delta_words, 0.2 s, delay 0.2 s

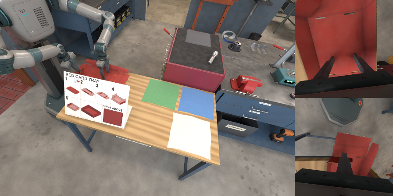R -505 798 892, 22 94 26, 21 -31 93, 0. L -298 835 910, 0 100 0, 26 0 96, 80. Base. Camera 1650, 6 78 62, 100 -8 0

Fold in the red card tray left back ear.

R left 23 up 18 away 54 tipnear 6 cw 1 tipleft 5 open 1 L down 6 tipaway 0 B500500500
